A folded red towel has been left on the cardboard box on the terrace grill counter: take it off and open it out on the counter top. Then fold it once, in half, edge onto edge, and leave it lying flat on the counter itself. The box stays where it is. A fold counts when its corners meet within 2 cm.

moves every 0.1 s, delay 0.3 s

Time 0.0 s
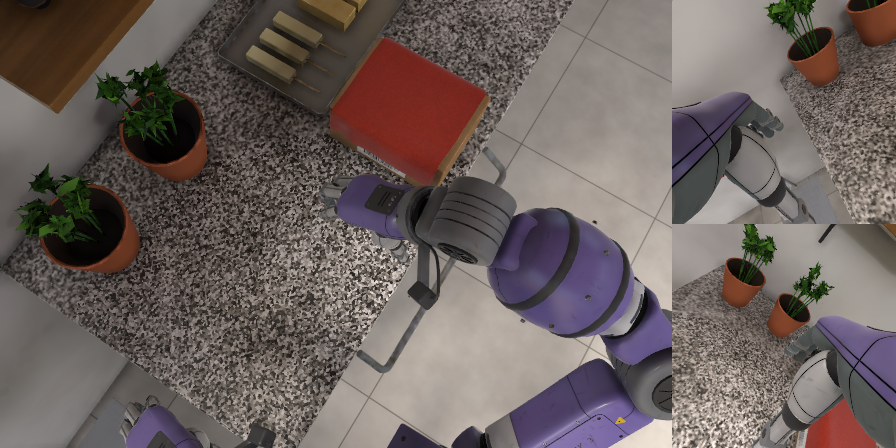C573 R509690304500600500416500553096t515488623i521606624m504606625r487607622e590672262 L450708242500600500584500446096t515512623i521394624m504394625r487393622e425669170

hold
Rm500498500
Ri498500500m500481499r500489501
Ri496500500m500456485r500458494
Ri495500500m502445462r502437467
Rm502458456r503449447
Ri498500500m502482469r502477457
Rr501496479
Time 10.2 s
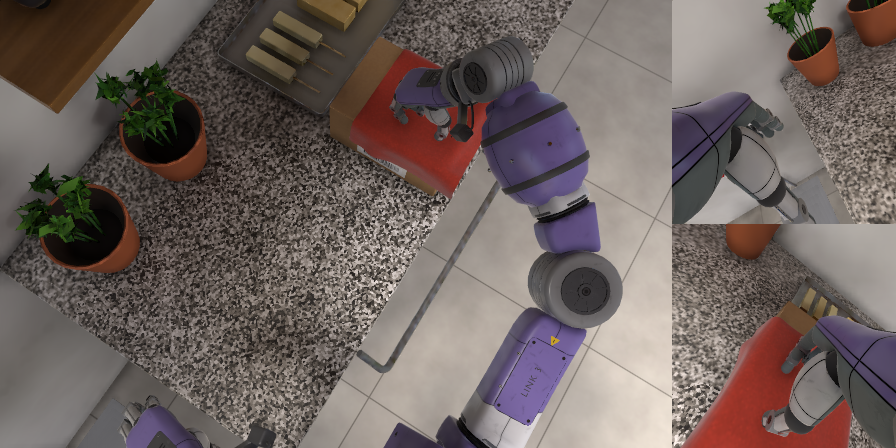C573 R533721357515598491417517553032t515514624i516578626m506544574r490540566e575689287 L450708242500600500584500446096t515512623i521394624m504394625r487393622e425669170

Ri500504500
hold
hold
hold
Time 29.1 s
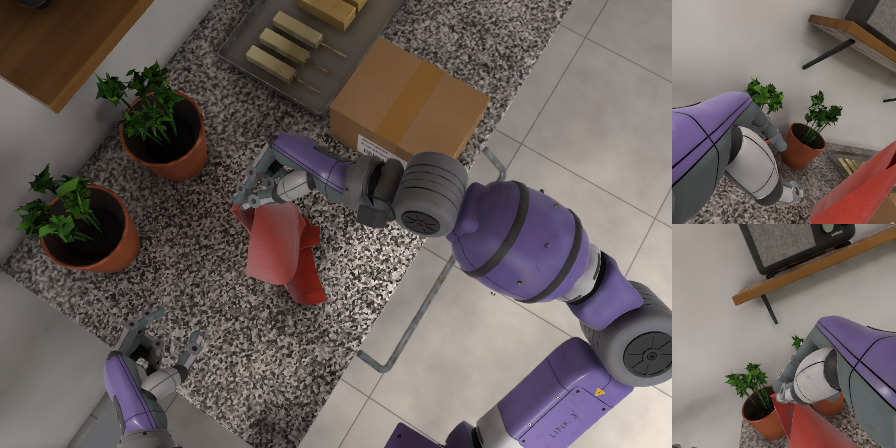C573 R473668308422553468454485587000t509542625i517548625m506545563r490543556e584674270 L449691273540550577586508450026t515482625i515425625m506457574r490460566e411694165

L506507500499501500500
L513515501498501500500
L521524502496502501500e503502510
L527531503494502501500e504503514
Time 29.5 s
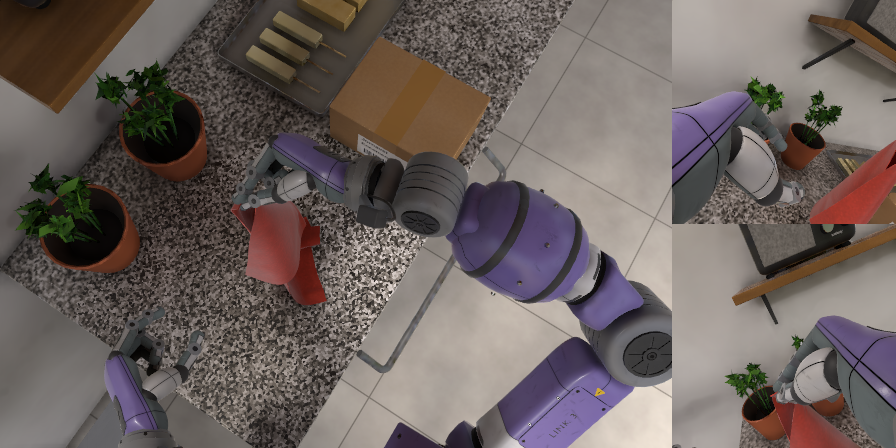C573 R473668308422553468454485587000t509542625i517548625m506545563r490543556e584674270 L450691273540550577586508450026t515482625i515425625m506457574r490460566e411694165

L529534502494502501500e505506517
L530535502494503501500t500498500i500501500e506509519
L530535502494503501500t500499500e508509521
L529535503494503501500e510507522
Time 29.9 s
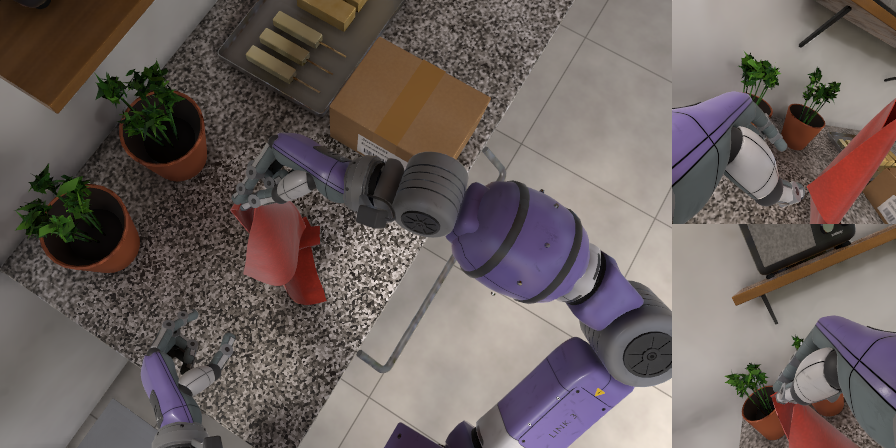C573 R473668308422553468454485587000t509542625i517548625m506545563r490543556e584674270 L459702274541556572585505447026t515482625i515425625m506457574r490460566e413696170

L529534504494503502500e511507522
L529535505494502502500e514508525
L527534510494502502500e516508526
L525533516493502503500
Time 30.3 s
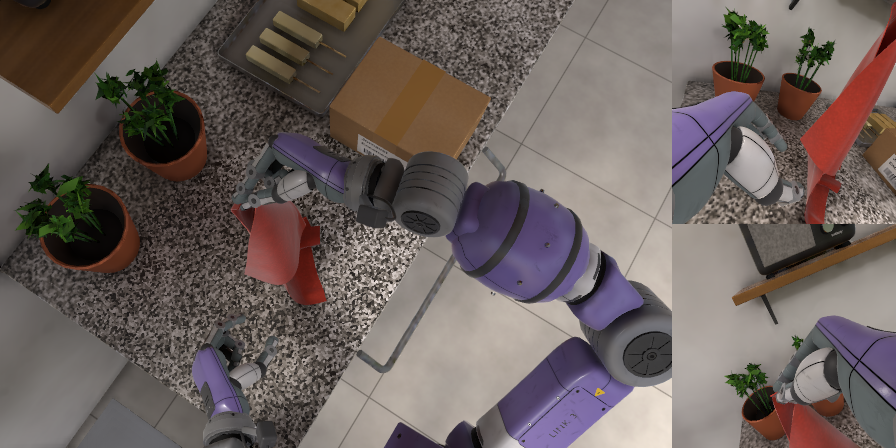C573 R473668308422553468454485587000t509542625i517548625m506545563r490543556e584674270 L472718275543562565582502443025t515481625i515425625m506457574r490460566e416699179

L521531522493502504500
L519530526493502505500
L517527526494502504500e524506525
L514523522495501504500e523503521
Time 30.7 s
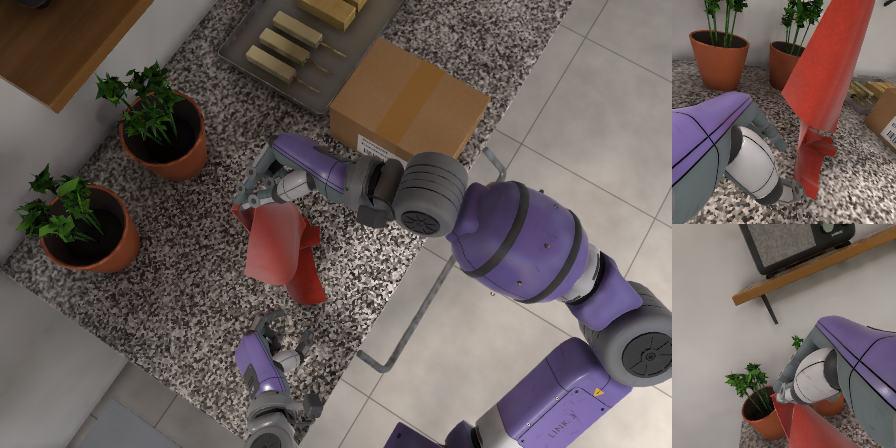C573 R473668308422553468454485587000t509542625i517548625m506545563r490543556e584674270 L484733280543570557581499441025t515481625i515425625m506457574r490460566e423703190

L510517516497501503500e516503514
L507512511498501502500
L503506506
hold
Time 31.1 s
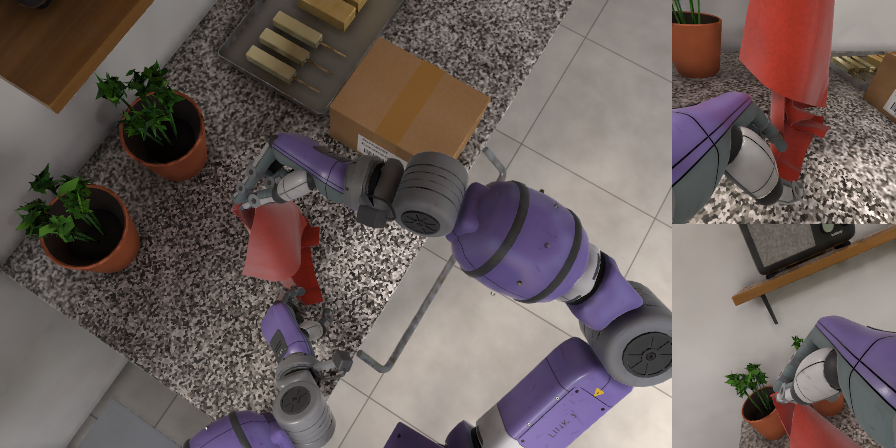C573 R473668308422553468454485587000t509542625i517548625m506545563r490543556e584674270 L491745290539578549579499439025t515481625i515425625m506457574r490460566e433706201

hold
R500500500
hold
hold
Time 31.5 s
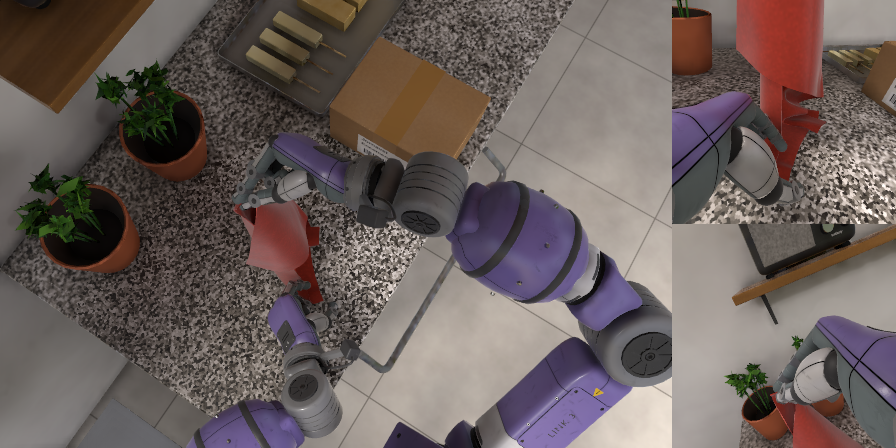C573 R473668309422553468454485587000t509542625i517548625m506545563r490543556e584674270 L492747292539579548579499438025t515481625i515425625m506457574r490460566e437707204

hold
hold
hold
hold
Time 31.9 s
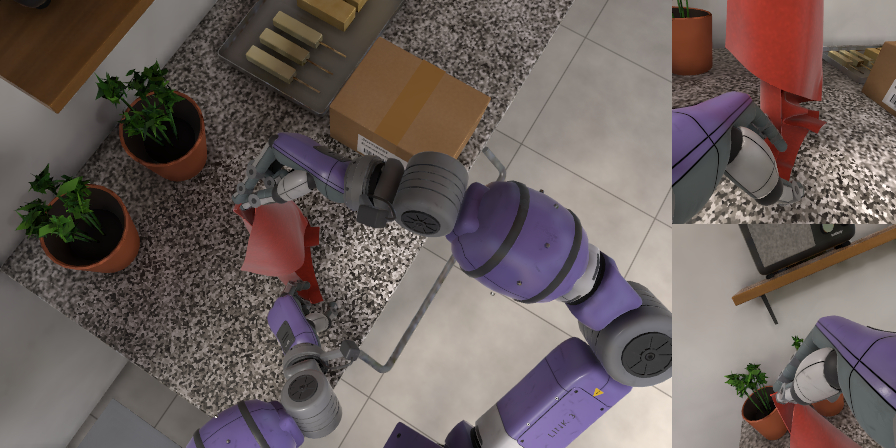C573 R473668309422553468454485587000t509542625i517548625m506545563r490543556e584674270 L492747292539579548579499438025t515481625i515425625m506457574r490460566e437707204

hold
hold
hold
hold
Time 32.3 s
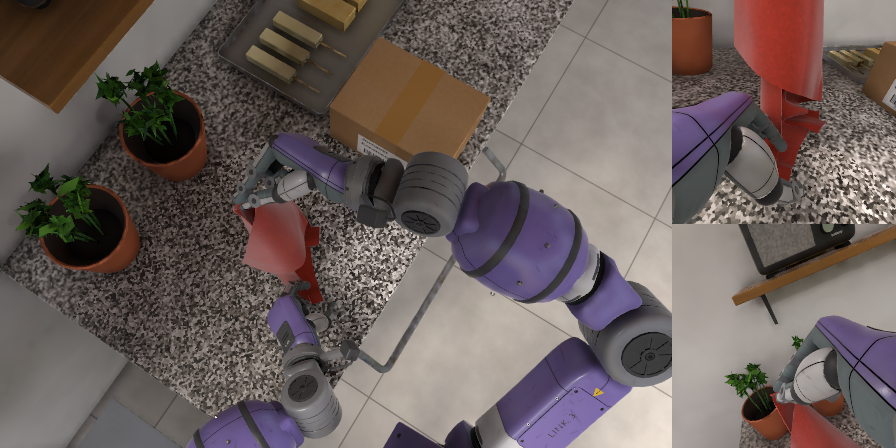C573 R473668309422553468454485587000t509542625i517548625m506545563r490543556e584674270 L492747292539579548579499438025t515481625i515425625m506457574r490460566e436707204

hold
hold
L500500501499503501500
L500501503498506502500
L499501505498509503500
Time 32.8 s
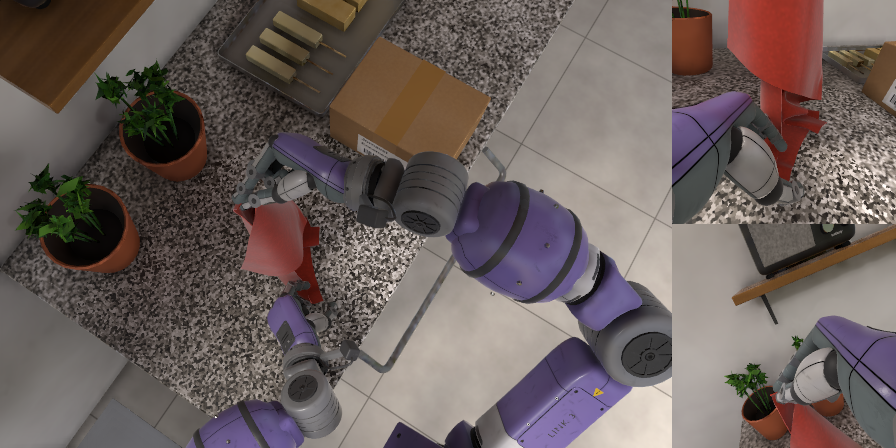C573 R473668309422553468454485587000t509542625i517548625m506545563r490543556e584674270 L492747292539579548579499438025t515481625i515425625m506457574r490460566e436707204

L499502506497512503500
L499503506497514504500
L500504506497513504500
L499506505497511504500
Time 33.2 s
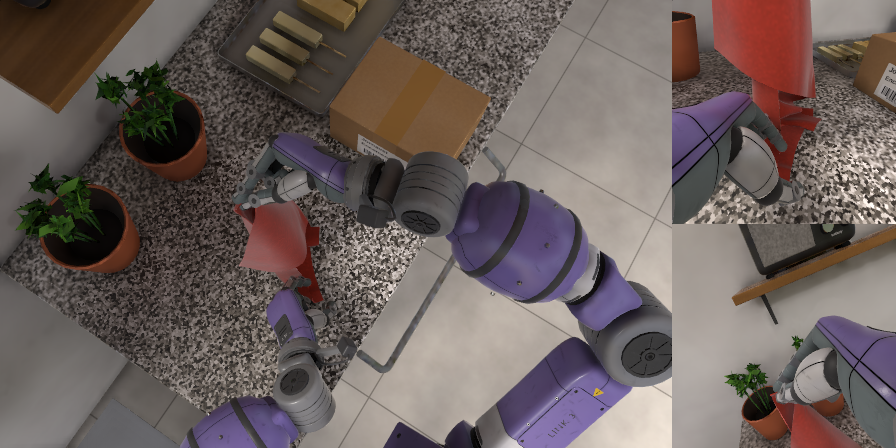C573 R473668309422553468454485587000t509542625i517548625m506545563r490543556e584674270 L492748294541581542572500430025t515481625i515425625m506457574r490460566e436706204

L499507504498508503500
L499507502498505502500e501507501
L500506501e501512502
L500503500500501501500
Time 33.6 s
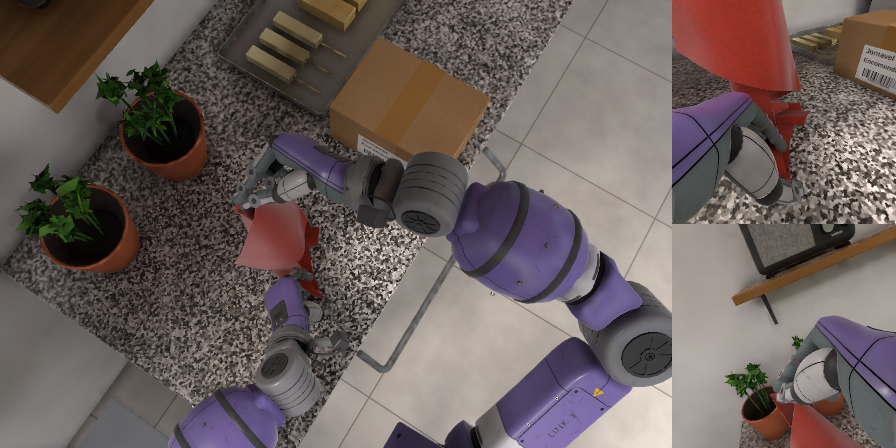C573 R473668309422553468454485587000t509542625i517548625m506545563r490543556e584674270 L491750296542585530558500419025t515481625i515425625m506457574r490460566e436706203

L500501500
hold
hold
hold
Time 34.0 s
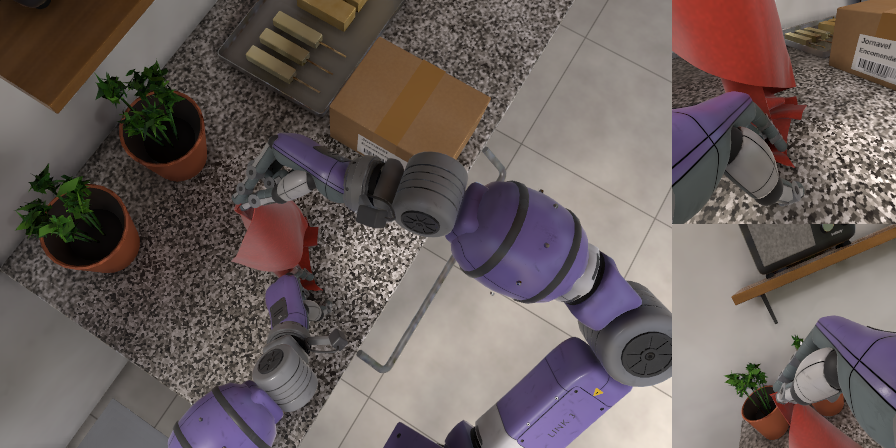C573 R473668309422553468454485587000t509542625i517548625m506545563r490543556e584674270 L491752296542587528555500416025t515481625i515425625m506457574r490460566e436710204

hold
L500501500
hold
L500501500
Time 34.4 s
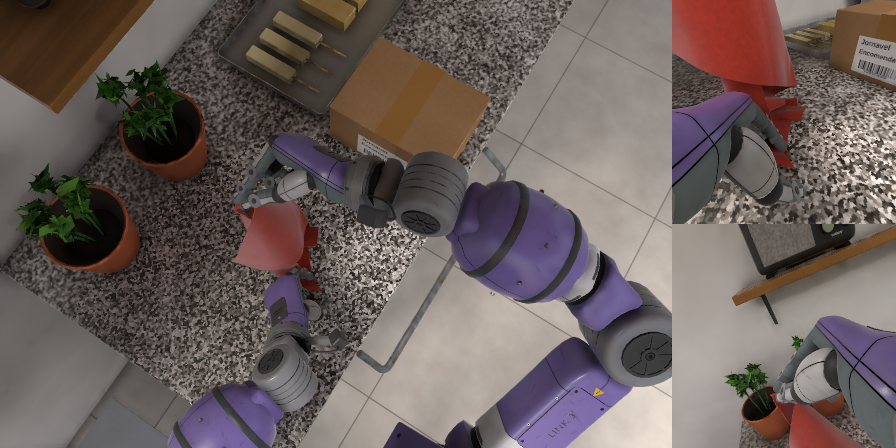C573 R473668309422553468454485587000t509542625i517548625m506545563r490543556e584674270 L491752296542587528555500416025t515481625i515425625m506457574r490460566e436710204

L500501500
L500501500
L500501500
L500501500t500497500i500502500
Lt500494500i500507500
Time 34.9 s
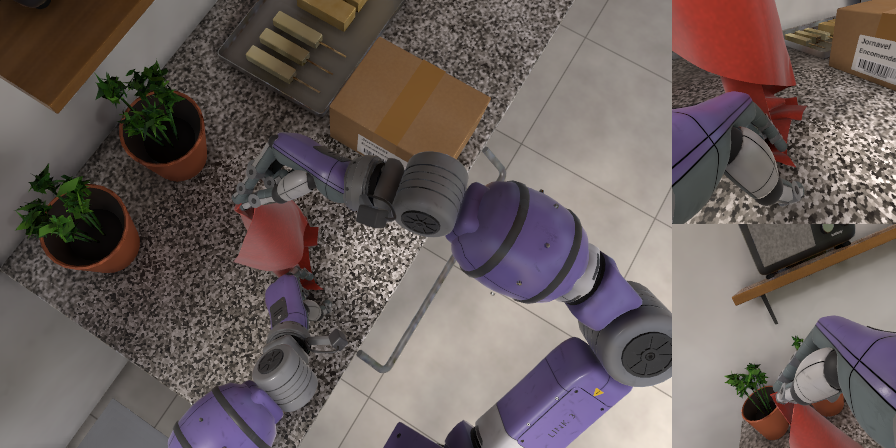C573 R473668309422553468454485587000t509542625i517548625m506545563r490543556e584674270 L491752296542587528555500416025t515481625i515425625m506457574r490460566e436710204

L500501500i500510500
Lt500494500i500505500
Lt500494500i500505500
Lt500497499
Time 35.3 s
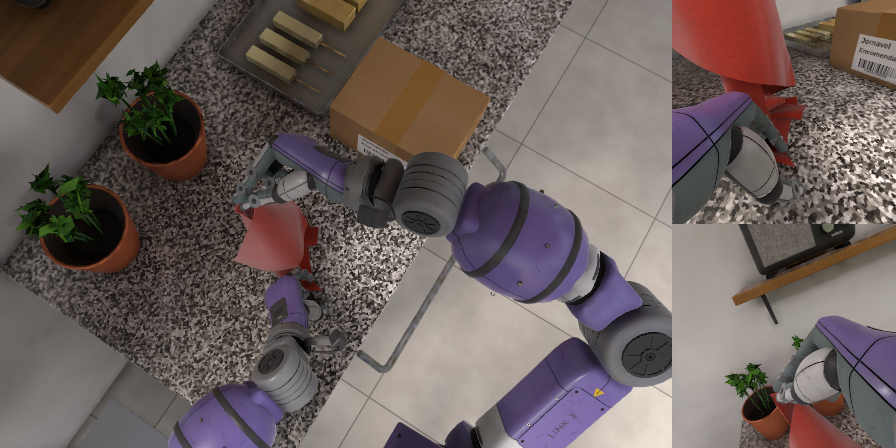C573 R473668308422553468454485587000t509542625i517548625m506545563r490543556e584674270 L491753296542587528555500416020t515478625i515429626m506457574r490460566e436710204

Lt499493498i500508498m500500499r500500499
Lt499497500i500501500m500499500r501500500
Lt499499500i500501500m500499500r501500500
Lt499497501i500502501
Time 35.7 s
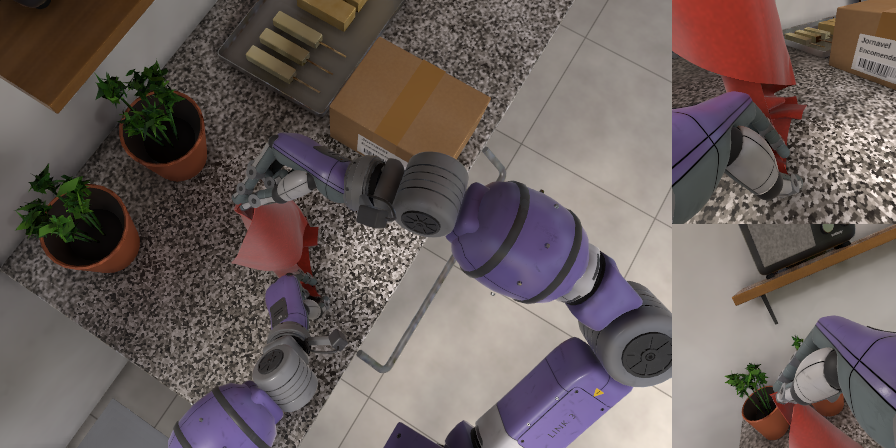C573 R473668308422553468454485587000t509542625i517548625m506545563r490543556e584674270 L491753296542587528555500416012t516473625i516435626m506457574r490460566e436710204

L500501500t499496500i500504500m500501500r499500500
Lt499495500i500505500m500501500r499500500
Lt500493500i501506500
hold
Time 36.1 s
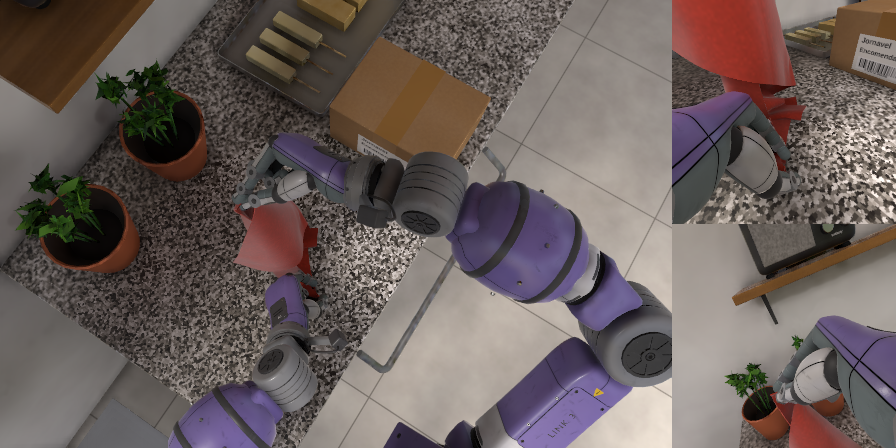C573 R473668308422553468454485587000t509542625i517548625m506545563r490543556e584674270 L491753296542587528555500416007t515470625i516439626m506456574r491460566e436710204

Lt499494500i501506500
L500501501t499493499i501506499
Lt499492499i501506499
Lt499492499i501505498
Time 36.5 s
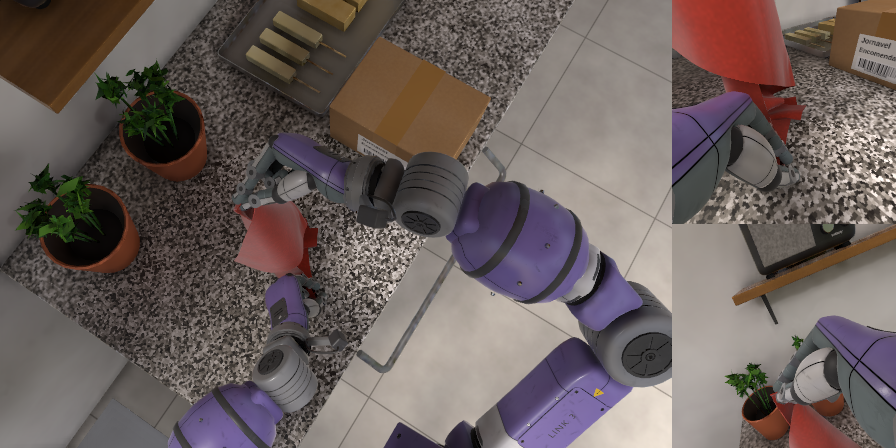C573 R473668308422553468454485587000t509542625i517548625m506545563r490543556e584674270 L491753296542587528555500416000t516465625i516445626m506457574r490460566e436710204

Lt499493499
Lt499493499i500504499
Lt499494498
Lt500488496i501510497m500500498r500500498
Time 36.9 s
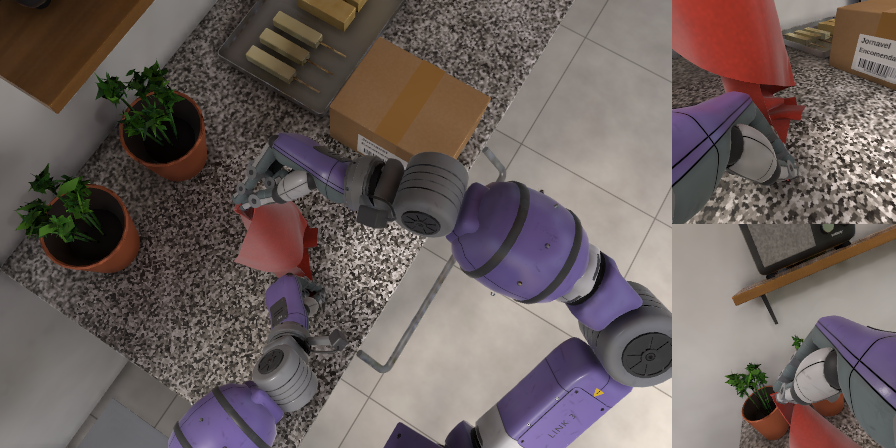C573 R473668308422553468454485587000t509542625i517548625m506545563r490543556e584674270 L491753296542587528555500416000t516460626i517449625m506457574r490460566e436710204

Lt501483493i503516494m500500497r500500497
Lt501483493i503516494m500500497
L500497499m500500497r500500497
L500492498t500482494i498515494m500500497r500500497
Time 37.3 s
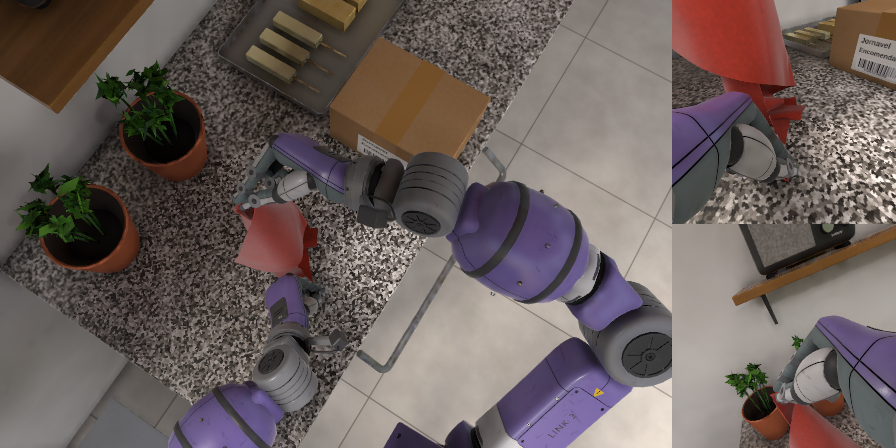C573 R473668308422553468454485587000t509542625i517548625m506545563r490543556e584674270 L491753296542587528555500416000t516459625i517449626m506457573r490460565e436710204

L500487496m500500497
L500484493m500500497r500499497
L499483490t503489496i495507496m500500497r500499497
L498483488i495507496m500500497e494486493
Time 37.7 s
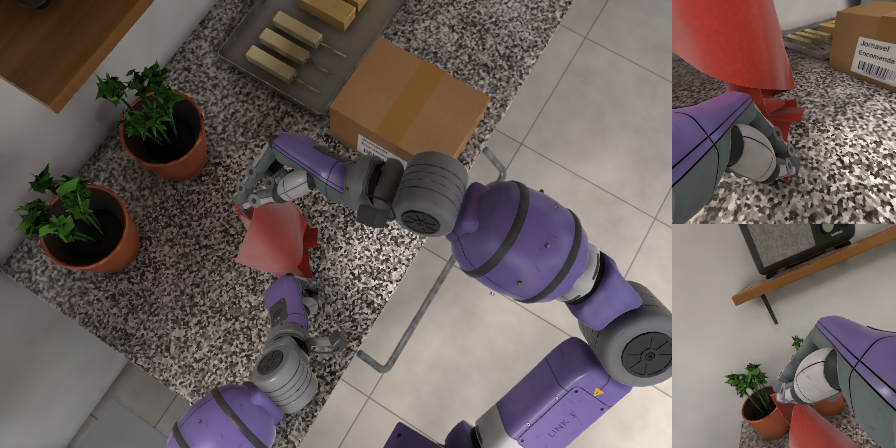C573 R473668309422553468454485587000t509542625i517548625m506545563r490543556e584674270 L491751295542587528555500416000t513454624i525455624m506457569r490460561e436709204

L498484488t503507502i494493502m500500499r500499500
L499487490t506504501i500497501m500500502r500500503
L499491492m500501503
L500493495t506501500
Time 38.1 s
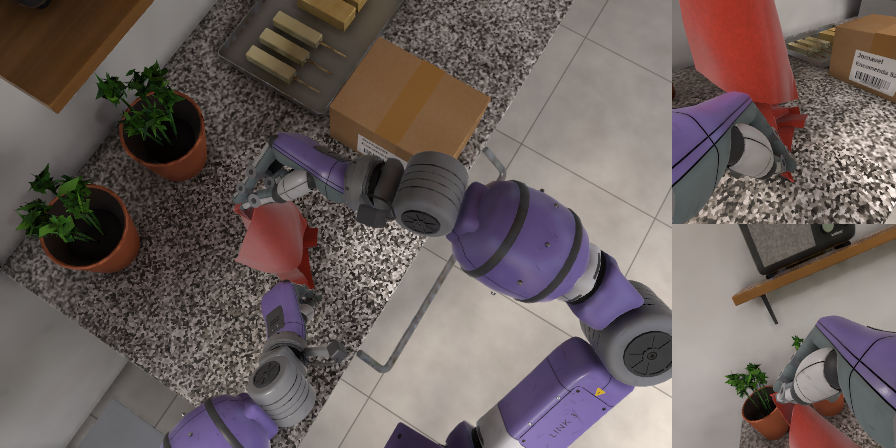C573 R473668308422553468454485587000t509542625i517548625m506545563r490543556e584674270 L491743291541587528555501416000t508451622i518456623m506456567r490459558e433705201

L500496497i500498501m500500501
Lt505501500i500498501
Li501498501m500500499
hold
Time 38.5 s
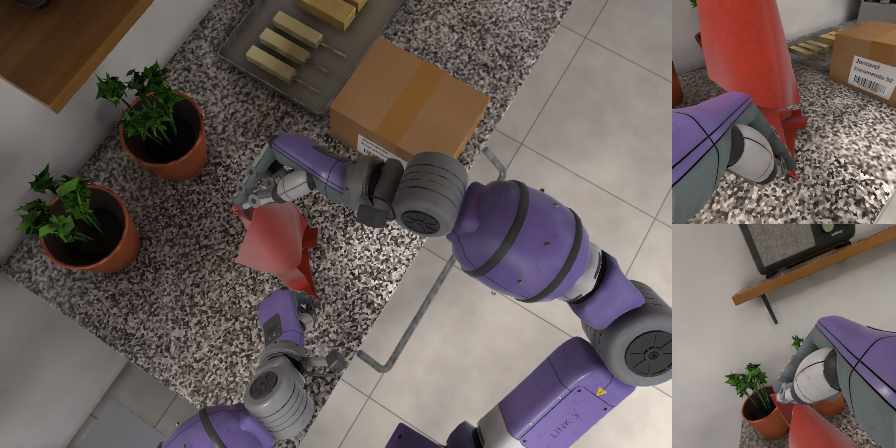C573 R473668309422553468454485587000t509542625i517548625m506545563r490543556e584673270 L491739288542587528555500416000t508452622i519455623m506456569r490459561e431702199

Lt504501501
R498501500 L500500500499502502500t503506501i500494502m500500501
R496502500 L500500501499506504500t503518502i499482504m500500503r500501503
R494503499 L501500501499510506500t503527502i499472503m500500505r500501505
R492504499 L502501501499513508500t503526502i501474503m500500505
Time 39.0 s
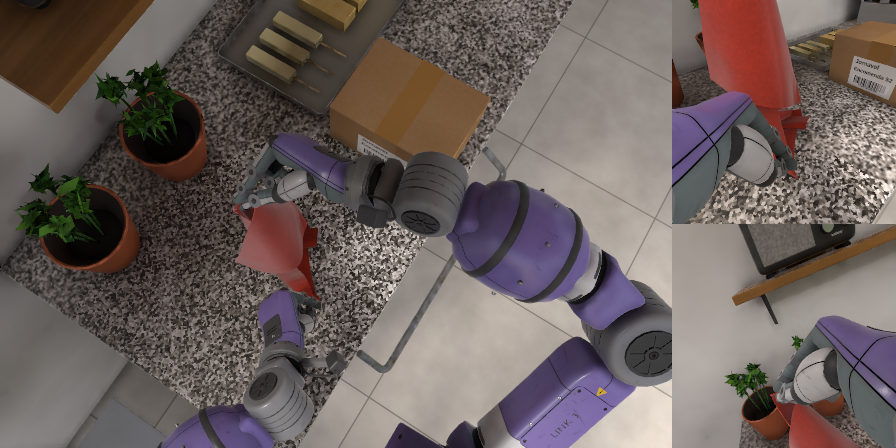C573 R473668309422553468454485587000t509542625i517548625m506545563r490543556e584673270 L491739288542587528555500416000t509452621i520455624m506456568r490459561e431702199

R491504499 L502501501499514509500t501515500i499485499
R490504499 L502500502499515509500t501506500i498494499
R490505499 L502500502499515509500
R491505499 L503500501499515509500t502500501i498500500
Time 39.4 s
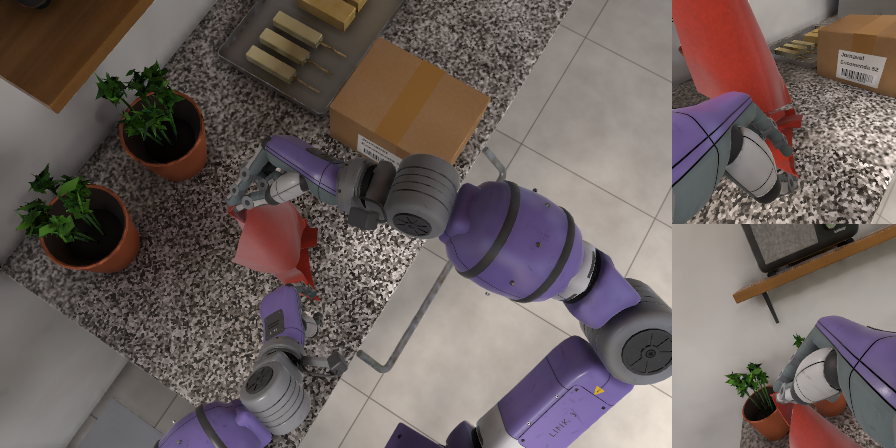C573 R470669308422553468454485587000t509542625i517548625m506545563r490543556e583672271 L491739288537591521543503410017t512476623i519431627m506457573r490460565e432700199

R491504499 L503501501499515509500i498501500e505495503
R491504499 L502501501499515509500
R490505499 L502501501499515509500i499500499
R490505499 L502500501499515509500
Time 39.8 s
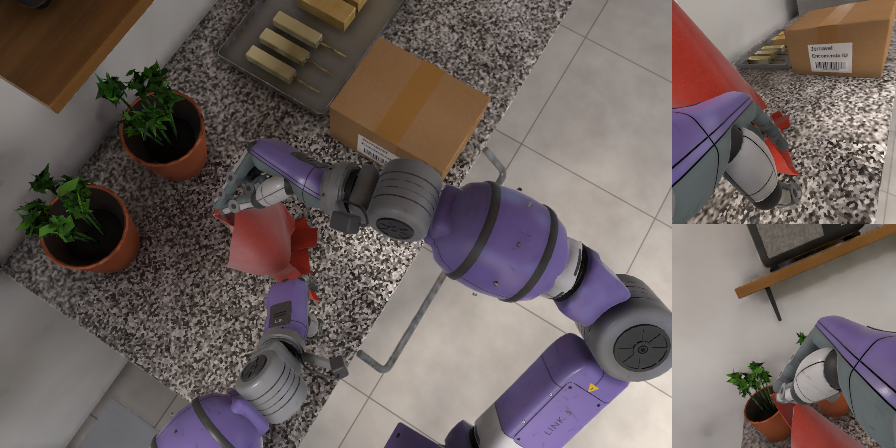C573 R466671308422553468454485587000t509542625i517548625m506545563r490543556e581670272 L492740288528595512521506402026t513482624i517425626m506456574r490460566e434699200

R491504499 L502500501498515509500t501499500i499500499
R491504499 L503501501498515510500
R491504499 L503501501499513509500
R492504499 L502501501500512507500
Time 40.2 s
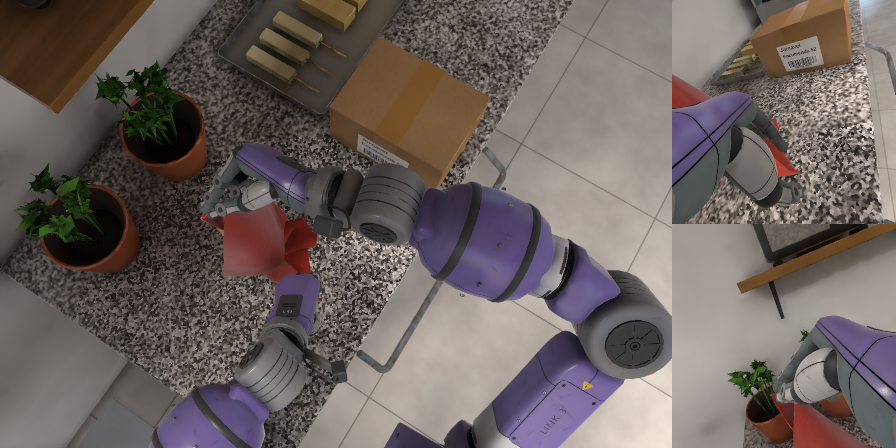C573 R462673307422553468454485587000t509542625i517548625m506545563r490543556e578668272 L492740288516599505497506400025t514481624i516426626m506456574r490460566e436698202

R494503499 L501500500500510505500
R496502500 L501500500499507504500
L501500500499503503500
L500500501500501501500
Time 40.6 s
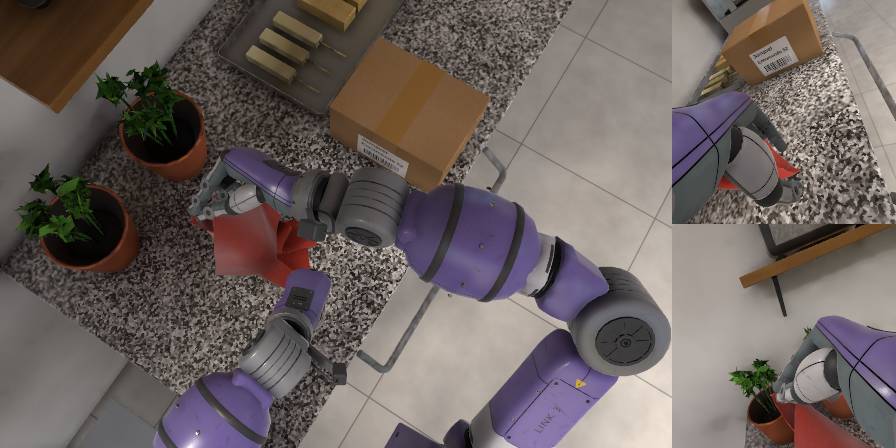C573 R458675307422553468454485587000t509542625i517548625m506545563r490543556e575666273 L493741288504600501476502403024t515480624i515426625m506456574r490460566e439697204

L500500500e499497498
hold
hold
hold
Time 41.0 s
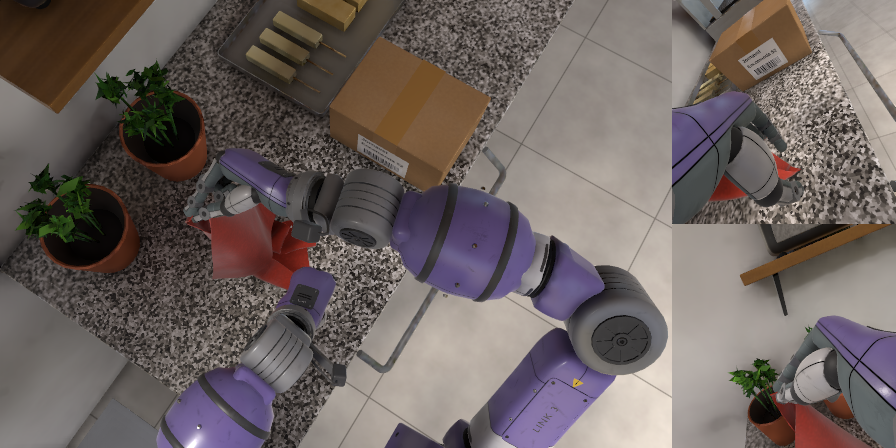C573 R457676307422553468454485587000t509542625i517548625m506545563r490543556e575666273 L493741288500600500470500405024t515480624i515426625m506456574r490460566e440697205

hold
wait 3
Le499504500
Le499511502
Le500516503
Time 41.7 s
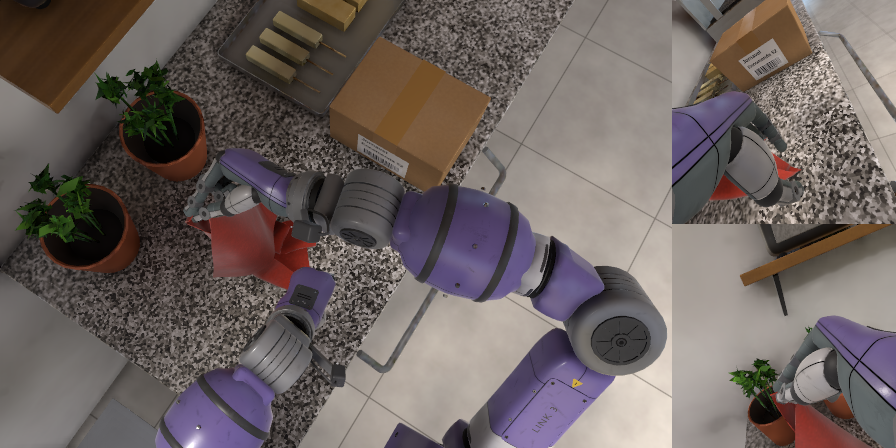C573 R457676307422553468454485587000t509542625i517548625m506545563r490543556e575666273 L493741288500600500470500405024t515480624i515426625m506456574r490460566e440697205

L499502502e501517504
Re500499499 L498504505500501500500e502514504
L497506508500503500500e504511504
L495509511500504500500
